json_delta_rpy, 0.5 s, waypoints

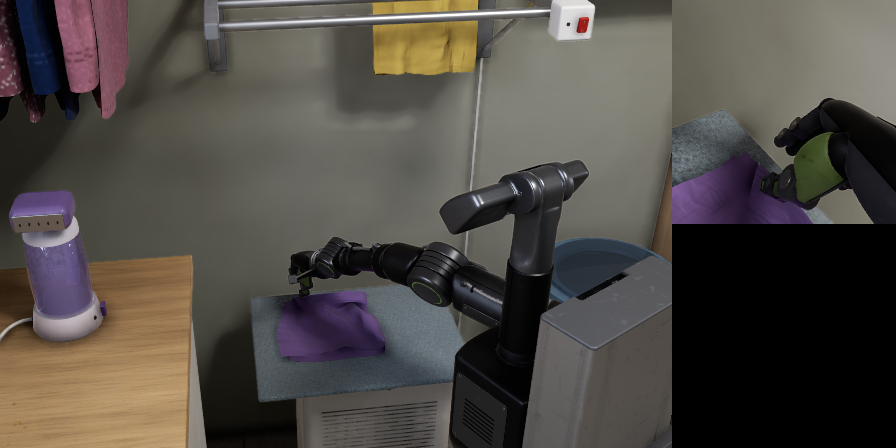R 735 -61 84, 24 3 -97, 94 -26 23, 34, tips 16 24 114, 25 73 114, 7 76 114, -12 46 64, -26 44 58. Camera -578 814 1149, 70 -52 -50, -60 -80 -1

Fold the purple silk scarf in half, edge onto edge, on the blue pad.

{"arm": {"position": {"x": -145.1, "y": 6.3, "z": 16.4}, "rotation": {"roll": -6.0, "pitch": -4.1, "yaw": 32.8}, "grip": 0.41, "thumb": {"thumb_x": 0.1, "thumb_y": -0.3, "thumb_z": 0.0}, "index": {"index_x": 0.3, "index_y": 3.0, "index_z": 0.0}, "middle": {"middle_x": 0.0, "middle_y": 0.1, "middle_z": 0.0}, "ring": {"ring_x": 0.0, "ring_y": 0.0, "ring_z": -0.6}, "little": {"little_x": 0.0, "little_y": 0.0, "little_z": 0.1}}}
